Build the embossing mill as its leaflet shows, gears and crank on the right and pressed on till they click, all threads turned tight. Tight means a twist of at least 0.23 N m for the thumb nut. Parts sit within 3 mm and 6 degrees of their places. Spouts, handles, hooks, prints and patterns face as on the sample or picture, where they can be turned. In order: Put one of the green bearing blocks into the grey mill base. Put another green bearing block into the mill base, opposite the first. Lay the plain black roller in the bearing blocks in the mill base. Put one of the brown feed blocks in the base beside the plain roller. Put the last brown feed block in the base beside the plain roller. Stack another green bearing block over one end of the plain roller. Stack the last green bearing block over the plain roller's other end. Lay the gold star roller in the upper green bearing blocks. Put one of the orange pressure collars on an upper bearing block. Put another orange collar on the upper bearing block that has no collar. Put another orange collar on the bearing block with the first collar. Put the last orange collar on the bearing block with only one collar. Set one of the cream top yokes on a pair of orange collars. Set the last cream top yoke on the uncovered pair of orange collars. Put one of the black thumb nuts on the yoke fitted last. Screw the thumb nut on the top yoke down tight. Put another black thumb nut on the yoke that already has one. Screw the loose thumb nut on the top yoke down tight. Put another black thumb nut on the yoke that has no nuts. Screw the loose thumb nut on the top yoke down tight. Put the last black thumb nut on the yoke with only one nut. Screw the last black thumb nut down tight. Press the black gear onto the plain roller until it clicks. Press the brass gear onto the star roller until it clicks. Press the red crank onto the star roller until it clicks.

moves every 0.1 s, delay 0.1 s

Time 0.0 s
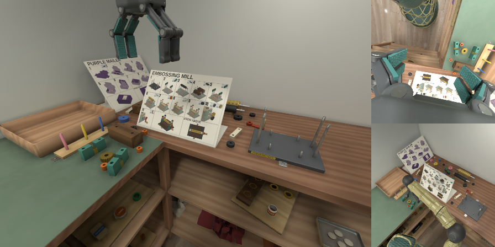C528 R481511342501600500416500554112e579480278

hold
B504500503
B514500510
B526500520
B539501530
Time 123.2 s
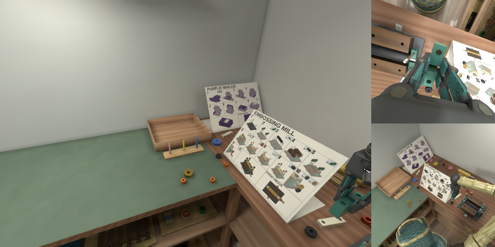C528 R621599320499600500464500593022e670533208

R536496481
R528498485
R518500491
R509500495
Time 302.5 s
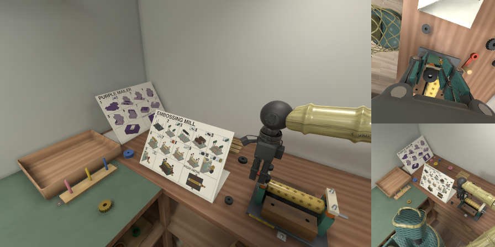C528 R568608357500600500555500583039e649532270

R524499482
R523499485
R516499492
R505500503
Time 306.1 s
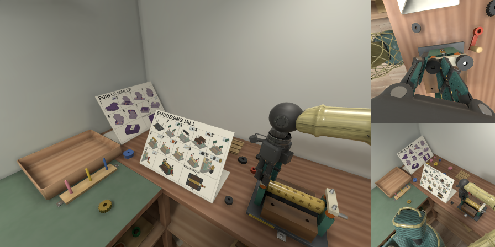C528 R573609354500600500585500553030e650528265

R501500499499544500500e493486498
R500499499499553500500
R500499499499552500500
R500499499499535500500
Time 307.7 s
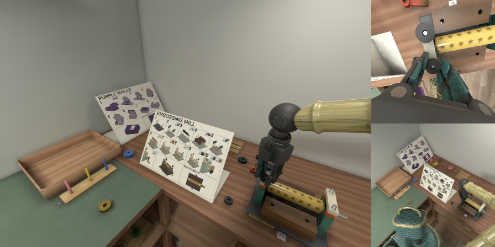C528 R573609354500600500547500412030e639510263

R499499500500541500500
R499499500500549500500
R499499500499546500500
R499499500500530500500
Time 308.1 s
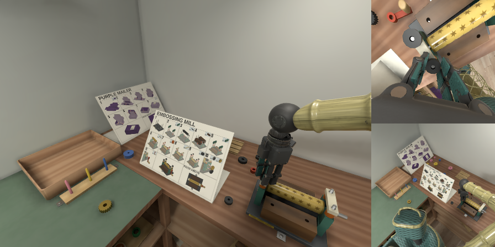C528 R573609354500600500502500400030e634503262

R500499501500512500500
hold
hold
R500500500500500500500
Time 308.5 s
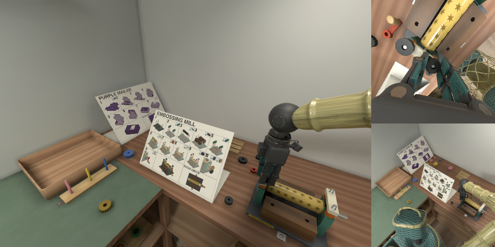C528 R573609354500600500478500403030e630499262

hold
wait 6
R500500500500500500512
hold
hold
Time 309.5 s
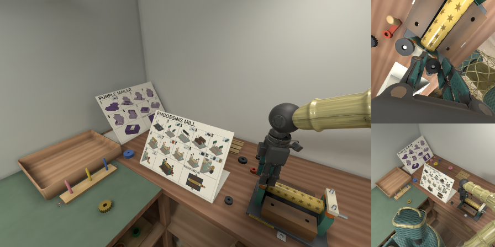C528 R573609354500600500477500403043e631499262

hold
R499499500
R499495500500501500500
R499491500
R496489500500499500500
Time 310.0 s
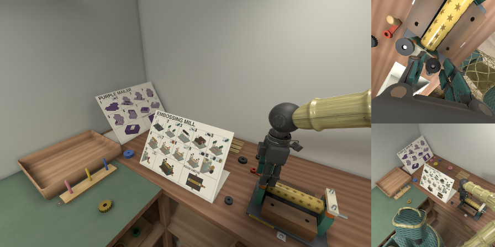C528 R573608354500600500477500403042e630499261

R492488500500495500514
R487489500500488500500
R483492499500481500500
R482495499500476500500
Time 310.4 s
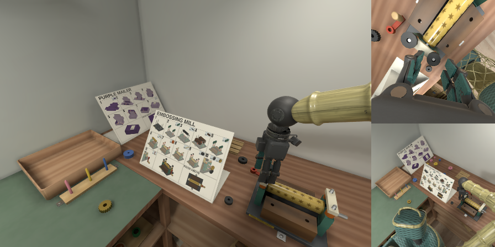C528 R570603354500600500485500401057e630498261

R481497499500472500500
R480500499500470500500
R480503498500470500500
R481505498500470500500
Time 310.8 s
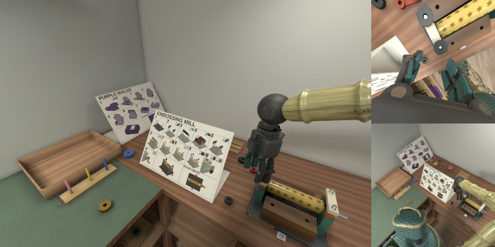C528 R562602354500600500525500403056e631502265

R482508499500471500500
R484511499500470501500
R486513499500470501500
R489515500500470500500
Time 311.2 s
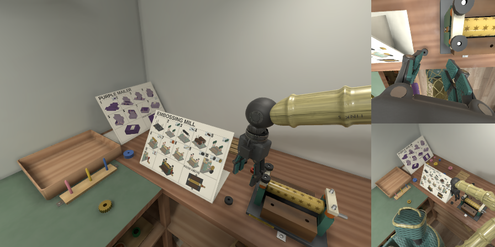C528 R554605353500600500565500424056e632507270

R490517500500470500500e506522515
R491519501500470500500
R493519501500470500500
R494519501500470500500
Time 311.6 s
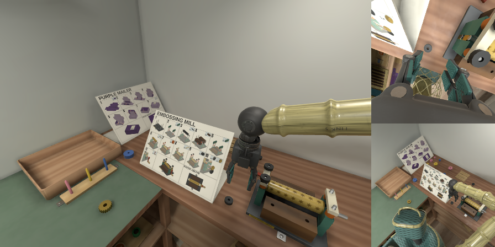C528 R550614353500600499594500465056e634518278

R495519502500470501500
R496519503500471501500
R497519504501471500500
R498519504501470500500
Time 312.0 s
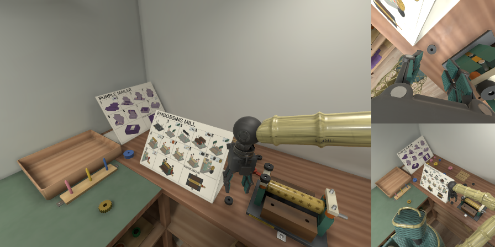C528 R548622354500600499600500509056e636527283

R497519504500470500500
R498519504500472500500
R498518504501475500500
R499516505501480500500
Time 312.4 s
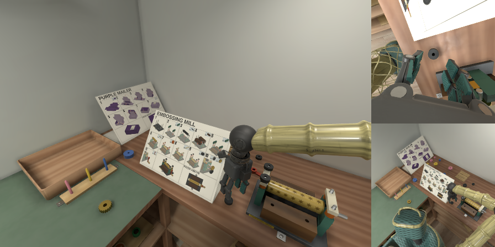C528 R547630356500600499587500550056e637536287

R499514504500486500500
R499511503500493500500
R499508502500497500500
hold
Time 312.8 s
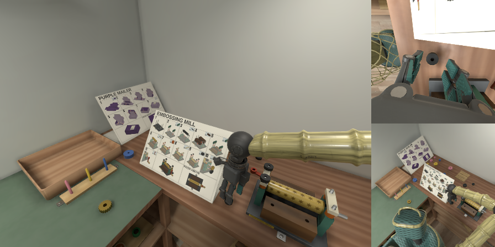C528 R547635357500600499577500564056e637539289

hold
hold
hold
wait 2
R499505500e502506501
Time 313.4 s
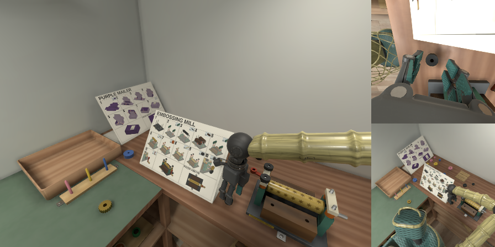C528 R546636358500600499576500565056e637540289

R498510499
R498516498
R498518499501500500500
R499515499
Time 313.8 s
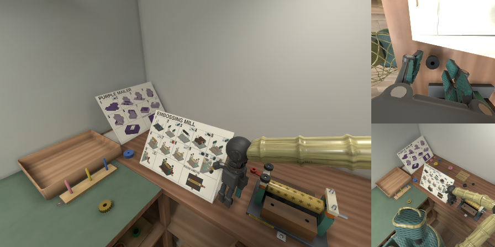C528 R546641357500600499576500565056e637542290

R500509500
R500504500
hold
hold
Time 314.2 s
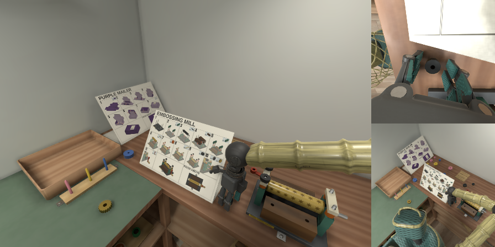C528 R546645357500600500576500565056e637544291

R500500500500500500466
hold
hold
hold
hold
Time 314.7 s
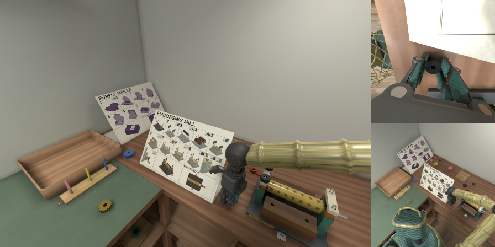C528 R546645357500600500576500565031e637544291

hold
hold
R500499500500500500490
hold
hold
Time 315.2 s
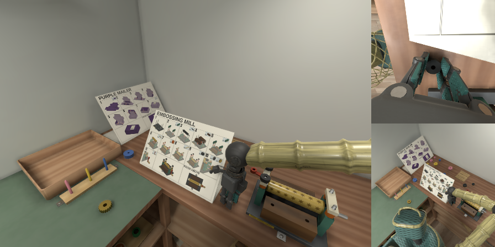C528 R546645357500600500576500565030e637544291

R499500500
hold
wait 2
R500497499
R501492498
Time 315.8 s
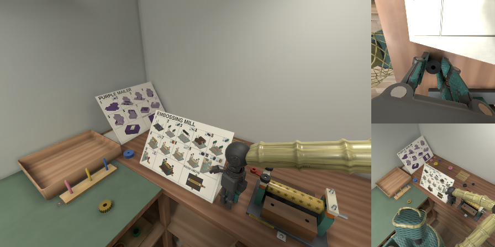C528 R546645357500600500576500565030e637544291

R504486494
R508480488500499500500
R514474479500498500500
R519470473500497500500
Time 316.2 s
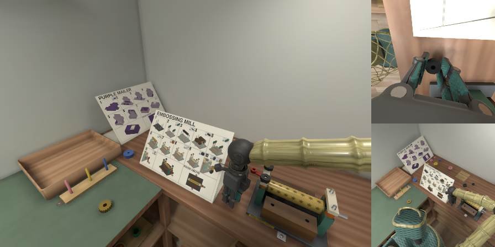C528 R548638353500600501575499566030e641539284

R524467470500496500500
R527465470499495500500
R530463473499495500500
R533463478499496499500e523490457
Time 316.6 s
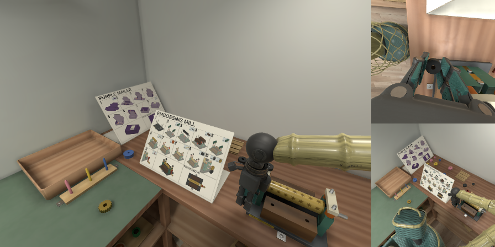C528 R559623341500600501571499570030e651532267

R538466485499496499500
R543469491499495500500
R548474497499495500500
R551478501500495499500
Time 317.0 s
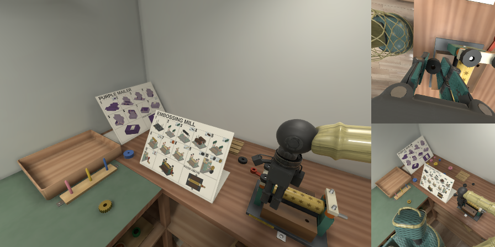C528 R576609335500600501566499575030e660531248

R552484504500495499500
R553487505499495499500
R554491505499496500500
R554493505500496500500e512513477
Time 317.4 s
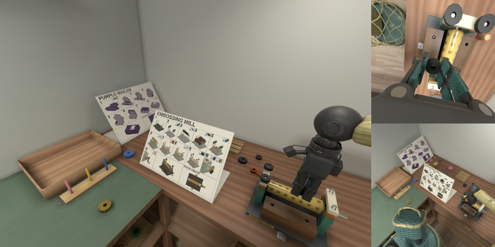C528 R595603336500600501561500579030e665533239

R553496504500496499500e511514480
R549499504500496499500
R540502503
R530503502500499499500
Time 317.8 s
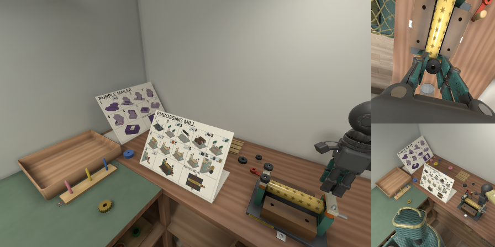C528 R618601338499600500556500583030e669538230

R518503501
R509503501
R503502500
hold
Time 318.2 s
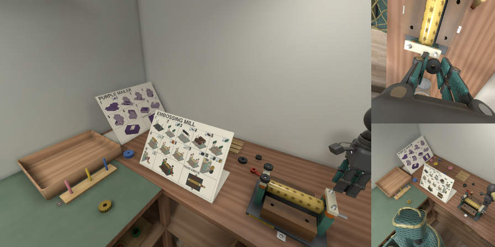C528 R627603338500600500555500583030e671540227

hold
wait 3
R499500501
hold
hold
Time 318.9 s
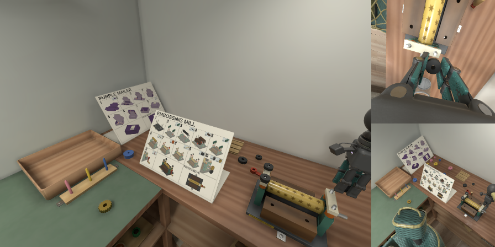C528 R627603339500600500555500583030e671540227

R499499500
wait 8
R498500500
R496501502
R495501503
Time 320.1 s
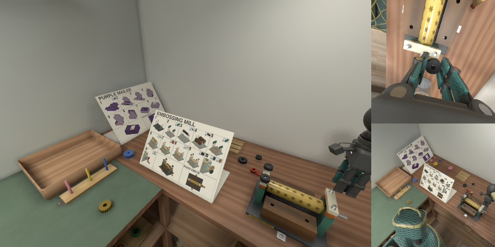C528 R627603339500600500555500583030e671540227

R495501503
R494500503
R494500503500500501500
R494501503
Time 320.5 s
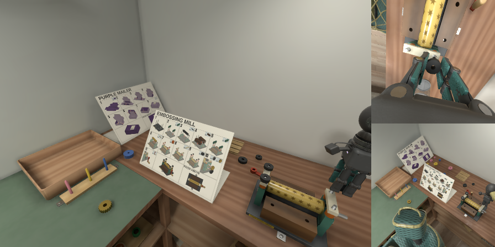C528 R625603340500600500555500583030e670539229

R495501503
R495502502
R497503501
R499505500
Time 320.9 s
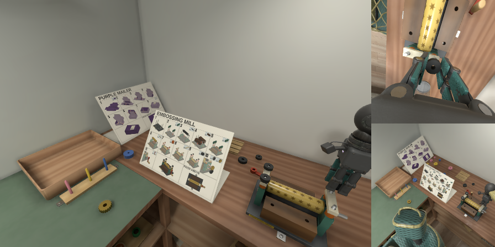C528 R623604341499600500555500583030e670539230

R500505500
R501506500
R500505500
R499504500
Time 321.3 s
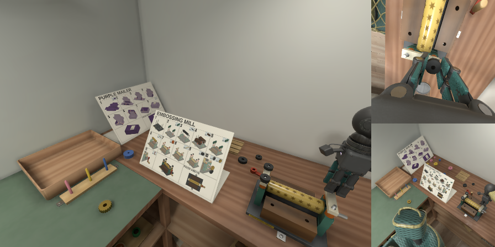C528 R623606341499600500555500583030e670540231

R499504500
R499504500
R499504500
R499504500
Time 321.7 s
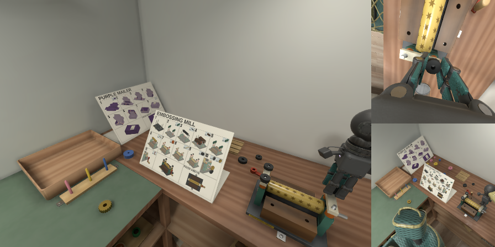C528 R623608341500600500555500583030e670541231

hold
hold
R500500500500500500500
hold
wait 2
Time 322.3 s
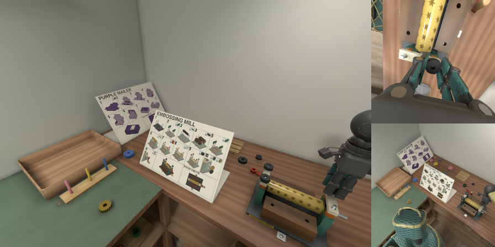C528 R623608341500600500555500583030e670541231

R500500501500500500510
R500500501500500500508
hold
R499499500
R498499501
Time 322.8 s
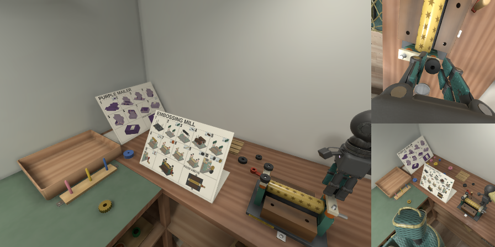C528 R623609341500600500555500583038e670541231

R496501505
R492502509
R487502509
R485501506
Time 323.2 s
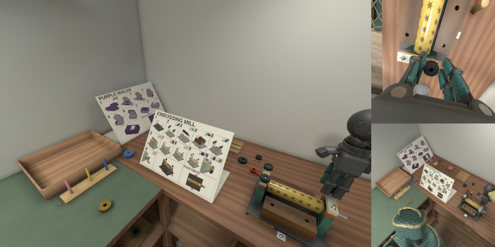C528 R622609343500600500555500583038e669541233

R492500499
R503499490
R517499484
R524499481
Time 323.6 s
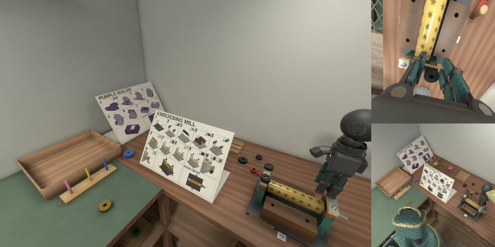C528 R619609343500600500555500583039e669540234

R522499485
R515499494
R505499503
R494500511
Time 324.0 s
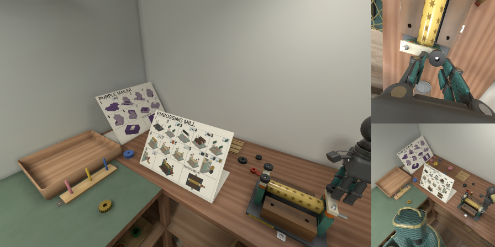C528 R628609338500600501555500583038e671542226

R482501516
R475500519e493497525
R477500515
R484500506
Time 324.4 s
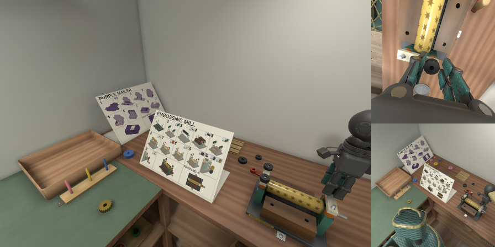C528 R622609343500600500555500583038e669541234

R495500496
R505499489
R517499484
R523499482
